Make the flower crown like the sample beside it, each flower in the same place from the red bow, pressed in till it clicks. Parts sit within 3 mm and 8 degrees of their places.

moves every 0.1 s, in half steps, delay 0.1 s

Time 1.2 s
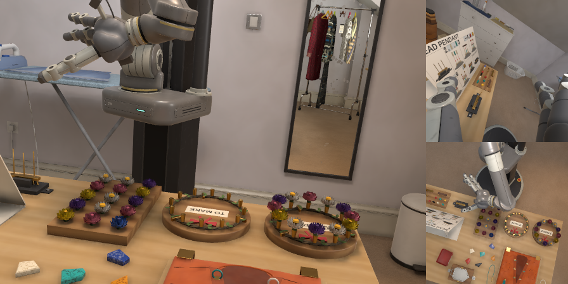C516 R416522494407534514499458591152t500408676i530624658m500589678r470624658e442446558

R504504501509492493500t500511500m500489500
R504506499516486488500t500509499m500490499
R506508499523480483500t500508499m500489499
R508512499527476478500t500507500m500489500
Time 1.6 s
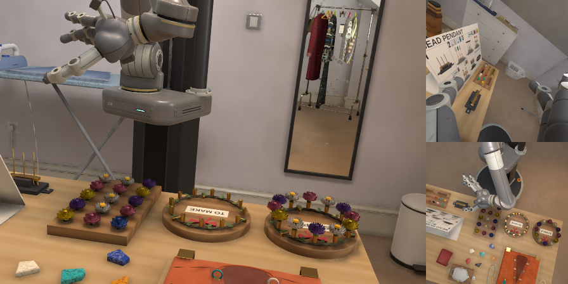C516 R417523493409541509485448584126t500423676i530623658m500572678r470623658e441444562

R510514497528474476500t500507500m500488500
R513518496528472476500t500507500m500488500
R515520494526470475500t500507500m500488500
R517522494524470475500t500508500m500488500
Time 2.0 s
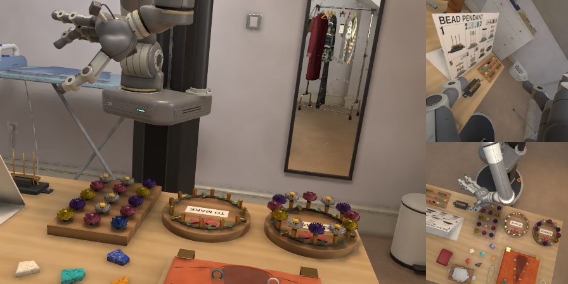C516 R420527492416554502462437568107t500429676i530623658m500560678r470623658e439441569

R517522494522470475500t500508500m500488500
R515522494522470475500t500509500m500488500
R515522494517470476500t500510500m500488500
R515524494515470476500t500510500m500488500
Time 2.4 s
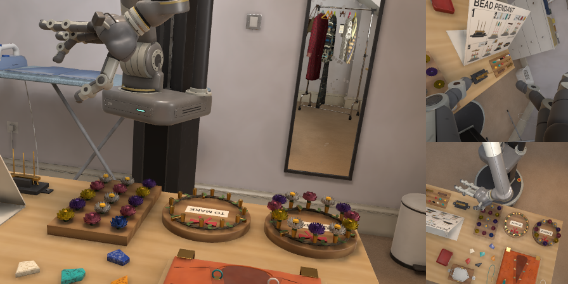C516 R424532491427568494437437545085t500438676i530623658m500546678r470623658e438439576

R515524494513470478500t500510500m500488500
R515524494511472477500t500509500m500490500
R515524494509472479500t500511500m500495500
R515522494507472479500t500511500m500496500
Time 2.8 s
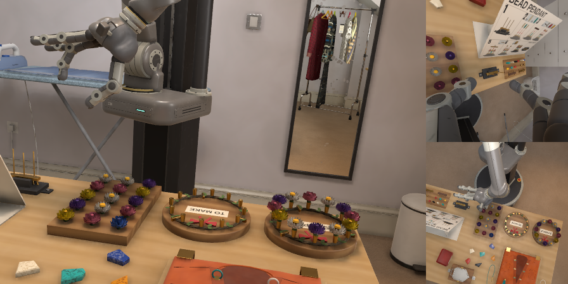C516 R427538489442580487419446523061t500448676i530623658m500533678r470623658e439437582

R515524494505472478500t500512500m500498500
R515524494503472480500t500512499
R515526494500474482500t500501500m500498500
R515526494500474482500t500506498i500499500m500490497r500499500
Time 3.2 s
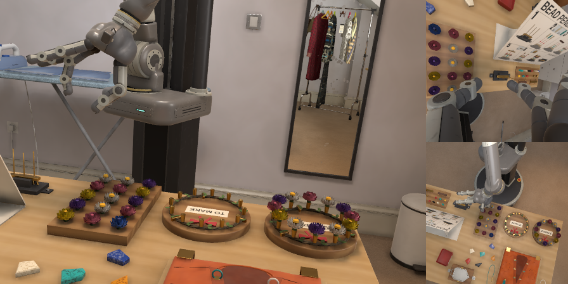C516 R431544488458588479410458503046t500461676i530623658m500531678r470623658e440436587

R515526494498474484500t500504500i500501499m500501500r500501499
R515526494496476483500t500505500i500502498m500502501r500502498
R515526496494476483500t500504500
R513526496492478485500i500503497m500496499r500503497
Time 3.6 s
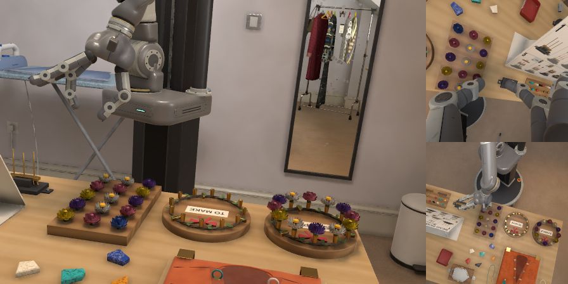C516 R436551486476592470406470484041t500465676i530621660m500530678r470622660e442435590

R515526496492478487500t500502500i500504496m500501500r500504496
R517526494492480487500
R515528494490482484500
R515528494488482484500i500503497
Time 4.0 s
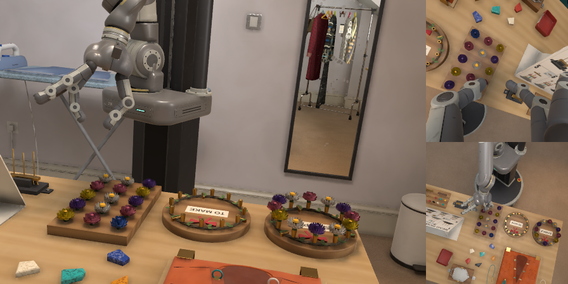C516 R439556485489592462407477472040t500467676i530621660m500530678r470621660e441435591

R515528494486484482500e476502497
R515528494486486482500e461504493
R513530494485488480500i500503497e441508488
R515530494485490478500
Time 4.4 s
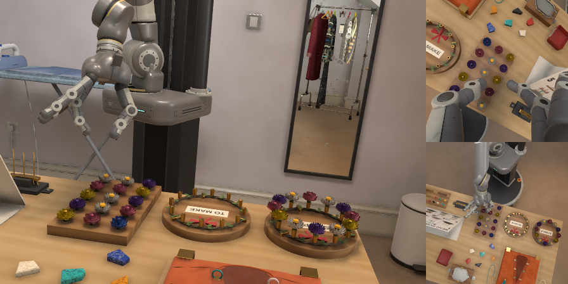C516 R443562483505588453408486463040t500467676i530620661m500530678r470621660e433436589

R513528494485494478500i500503497
R513526496483496477500i500503497
R514524498483498479500i500503497
R512520498484500484500i500503497
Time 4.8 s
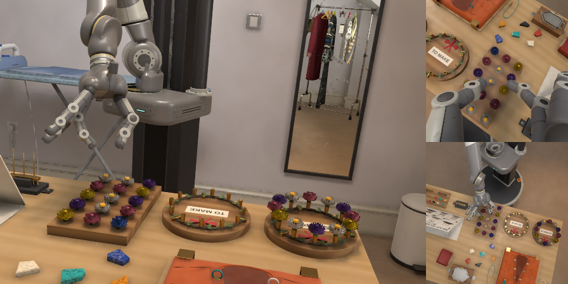C516 R446568481522578442408496460040t500467676i530618663m500530678r470621660e412442586

R510516497485500490500i500503497
R510514499489500492500
R506510499493500495500
R504508499494500497500
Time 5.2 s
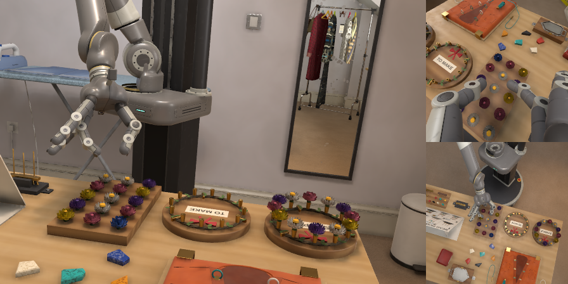C516 R448571481526572436408499461040t500467676i530616665m500530678r470621660e401447584

Ri500506495
hold
hold
R500494502i500505496
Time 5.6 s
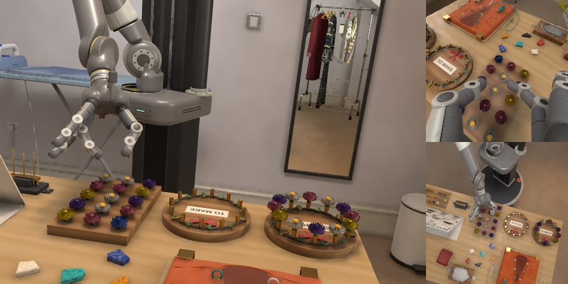C516 R449572481527571435408498460040t500467676i530618663m500530678r470621660e400448583

R501488506502498502500i500505496
R502484512506496503500i500505496
R502488514508494503500i500504496
R504500517508494503500i500503497
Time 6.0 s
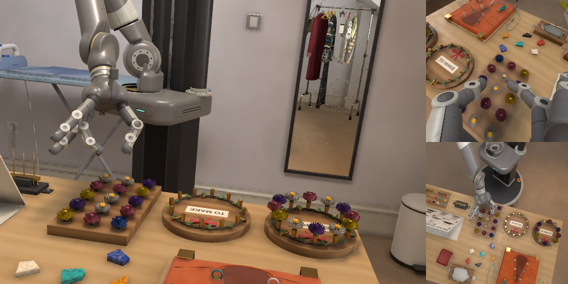C516 R449569483527573437409498459040t500467676i530622659m500530678r470621660e403445587

R505514521510492503500
R505530523509492505500
R505544523509492505500
R507554523509492505500
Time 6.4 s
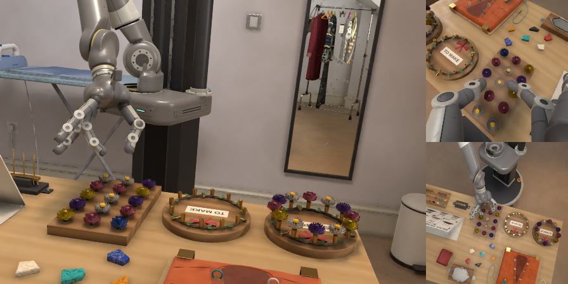C516 R450574487528578443412498453040t500467676i530624657m500530678r470621660e404446584

R505558521509492505500
R503554519507494505500
R502548514508496503500
R503534510506496503500
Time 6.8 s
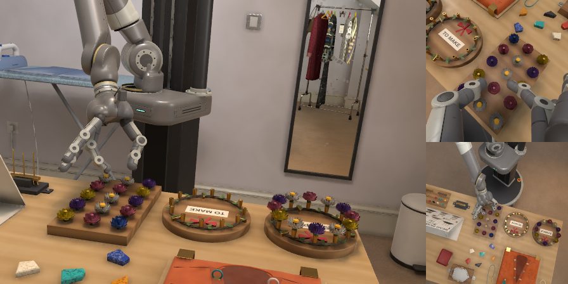C516 R451586492528582450414498449040t500467676i530624657m500530678r470621660e403449574

R501520504
hold
hold
hold
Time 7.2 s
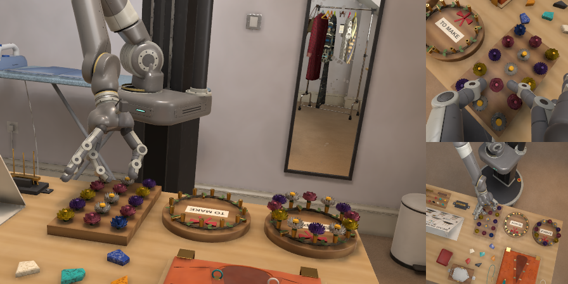C516 R451590493528583452415498447040t500467676i530624657m500530678r470621660e403450572

R500500500
R500502500
R498510502
R498522502
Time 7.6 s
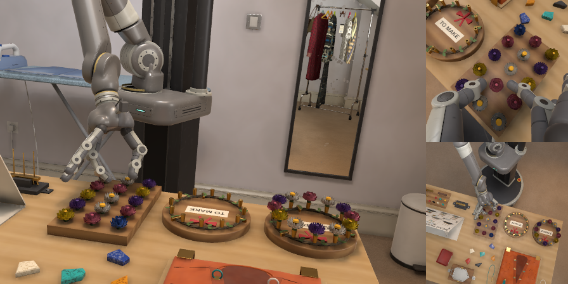C516 R451590493528583452415498447040t500467676i530624657m500530678r470621660e403450571

R498528500
R500528500t500504500m500495500r500504497
R500520500
R500512500t500505500m500495500
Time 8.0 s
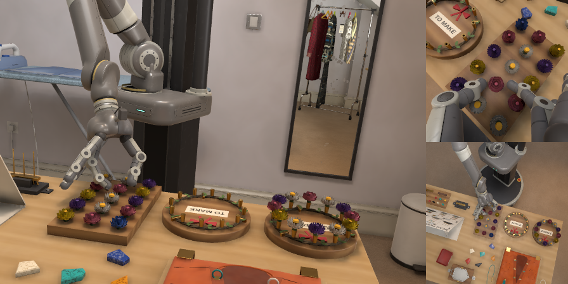C516 R451596493529583452415499447037t500468676i530624657m500529678r470623659e401454566

Rt500504500m500495500
R500502502t500500501m500499499
Rt500503499i500498502m500492497r500498502
Rt500508497i500493506m500486495r500493506
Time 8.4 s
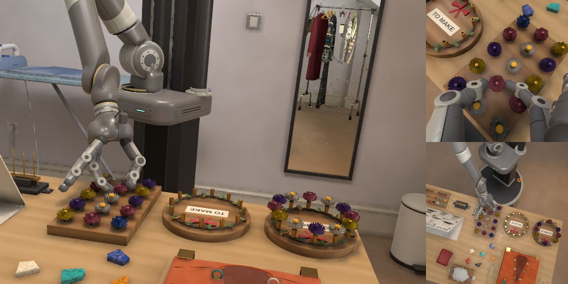C516 R451597493528583452415498447032t500470676i530624657m500526678r470625657e400454565

R500498500t500512496m500482494
R500490500i500492506m500484495r500493506
R500478500i500492506m500483495r500492506
R504458499i500492506r500492506
